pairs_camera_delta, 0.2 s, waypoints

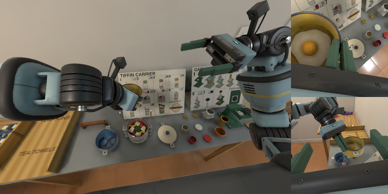R 135 -110 273, -98 19 -2, -16 -80 57, 110. L -28 4 374, 46 11 88, 77 45 -45, 5. Base. Head -7 45. Camera 569, 0 -71 -71

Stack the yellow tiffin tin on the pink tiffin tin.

R: position x=+0 y=+0 z=+0 | L: position x=+17 y=+30 z=-10 rotation rx=+0.0 ry=+4.4 rz=+4.1 grip=-5 | base forward=+0 left=+0 turn_left=+0.0
